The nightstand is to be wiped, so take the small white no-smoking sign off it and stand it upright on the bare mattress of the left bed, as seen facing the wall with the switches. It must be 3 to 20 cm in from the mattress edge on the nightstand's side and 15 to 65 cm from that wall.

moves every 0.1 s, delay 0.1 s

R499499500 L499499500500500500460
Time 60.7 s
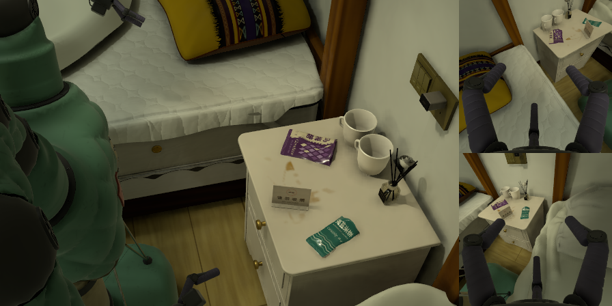C547 R501705356574531560567458439102e450599314 L445702563587547486499475403102e388590544

L507499497499501502460
L520500492499502506460
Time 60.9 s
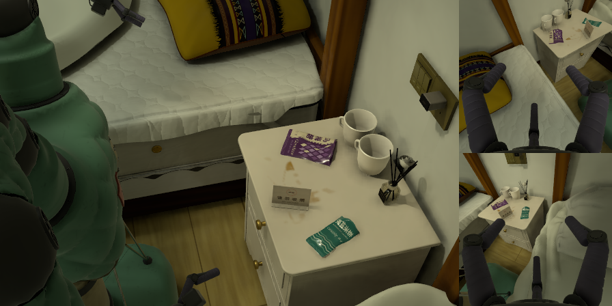C547 R501705356574531560567458439102e450599314 L445702563587547486499475403102e388590544

L535501483498503510460
R500499499 L547503473497504515467
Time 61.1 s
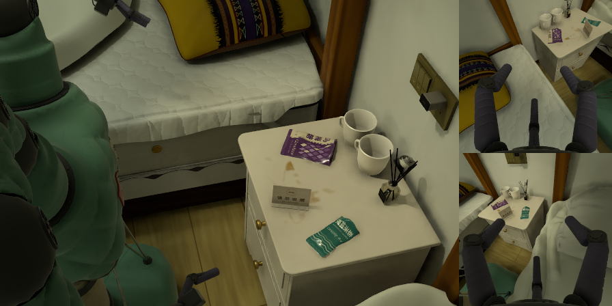C547 R501705356574531560567458439102e450599314 L448703562585550485498474404078e389590544

L551505464496504517500
L551507457496504519500
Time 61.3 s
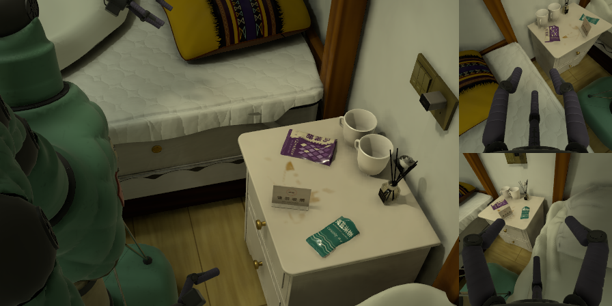C547 R501705356574531560567458439102e450599314 L456703558580557482498471404054e394587543

L548508452497504519500
L545510448497505519500
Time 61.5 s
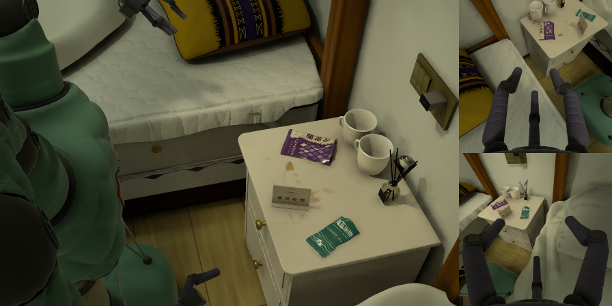C547 R501705356574531560567458439102e450599314 L465705551574564478500469405054e400584541

L542511445497505518500
L539513444498504518500
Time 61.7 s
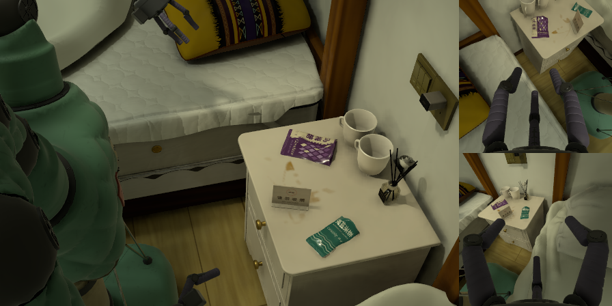C547 R501705356574531560567458439102e450599314 L473707543566571475500467406054e407582538

L536514442499504518500
L534515441500504517500
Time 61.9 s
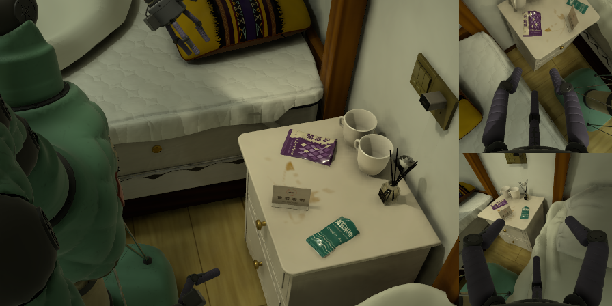C547 R501705356574531560567458439102e450599314 L479709534557577473502465406054e413581536

L532516439501504516500
L531516440502504515500
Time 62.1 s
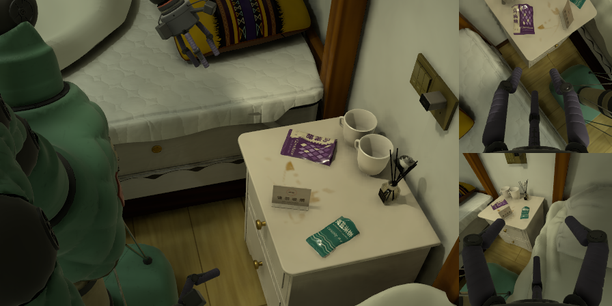C547 R501705356574531560567458439102e450599314 L485712524549582471503465406054e421581534

L530517439504504514500
L529518439507504513500
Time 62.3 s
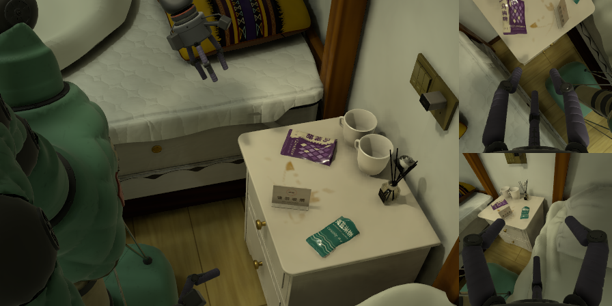C547 R501705356574531560567458439102e450599314 L491715515541587471504467406054e429582532

L529520440511503510500
L528521441515503508500
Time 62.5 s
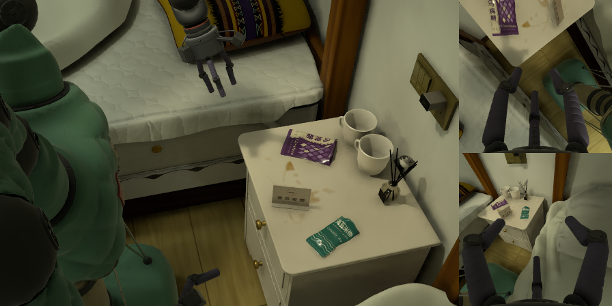C547 R501705356574531560567458439102e450599314 L496718505533591473504470405054e438583528

L527521442517503504500
L526522444518503500500e549517446
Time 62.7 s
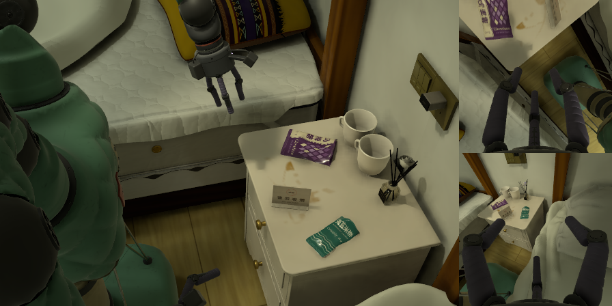C547 R501705356574531560567458439102e450599314 L501722495528594481504479402054e448585523

L527523445517504495500e542523443
L529526445513505490500
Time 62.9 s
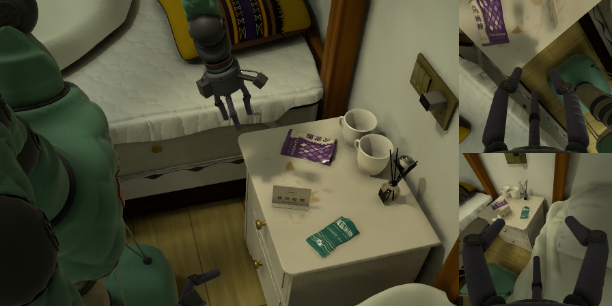C547 R501705356574531560567458439102e450599314 L505726486527596490502489401054e456587514

L530526448508506485500
L527526454502508481500
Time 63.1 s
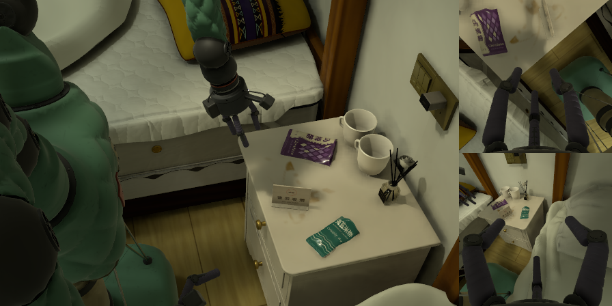C547 R501705356574531560567458439102e450599314 L510731478532595497499497400054e463591505

L525526461497508480500
L523526467494508481500
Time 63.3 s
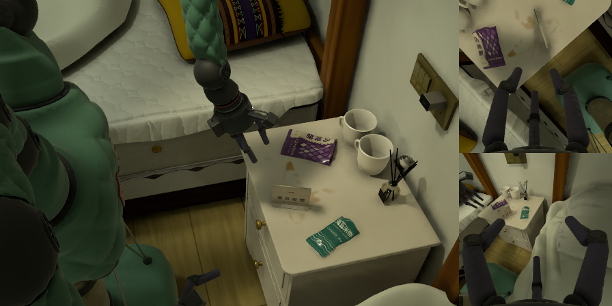C547 R501705356574531560567458439102e450599314 L515735470541591497494499400054e466597498

R499498501 L520525475494506486500
L516521484
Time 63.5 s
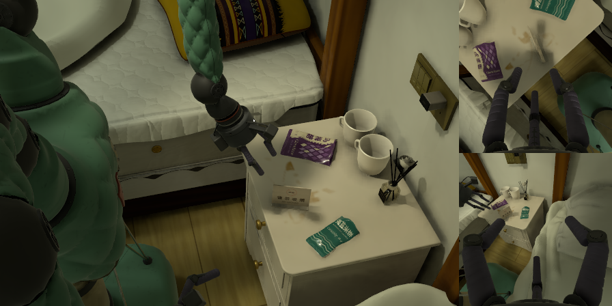C547 R501705356574531560567458439102e450599314 L519740465550587493490497401054e468604496

L511515492
hold
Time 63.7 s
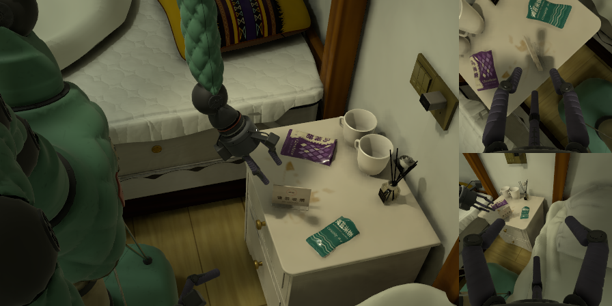C547 R501705356574531560567458439102e450599314 L522743462553584490488496401054e469610494

L501503500
hold
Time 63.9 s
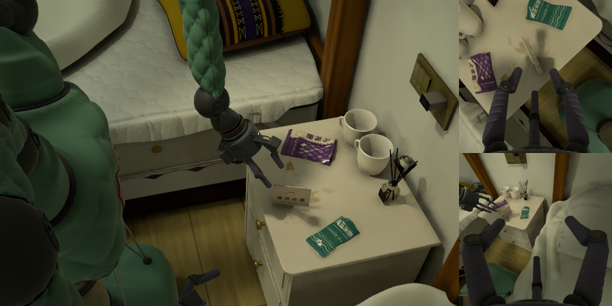C547 R501705356574531560567458439102e450599314 L523745462553584489487496401054e470612494

hold
hold
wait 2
